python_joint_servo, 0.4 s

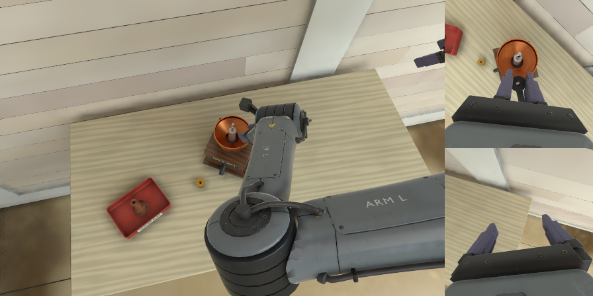R joints -33 -1 -1 138 10 -76 165, 338 -255 265, 49 -2 -87, 8 -100 6, 94. L joints 62 68 -102 116 -33 -47 -52, 436 337 217, 49 10 -87, 20 -98 0, 27. Torso joints 642. Base. Camera 165 598 955, 34 -22 -92, -55 -84 0
right.servo_j([-0.576, -0.017, -0.021, 2.412, 0.172, -1.323, 2.871])
right.gripper.move(0.094)
left.servo_j([1.086, 1.192, -1.778, 2.033, -0.583, -0.817, -0.907])
left.gripper.move(0.027)
torso.move(0.642)
base.move(0.000, 0.000, 0.000)

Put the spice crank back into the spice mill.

right.servo_j([-0.577, -0.015, -0.022, 2.412, 0.173, -1.324, 2.872])
left.servo_j([1.146, 1.198, -1.716, 2.000, -0.715, -0.744, -0.855])
left.gripper.move(0.000)
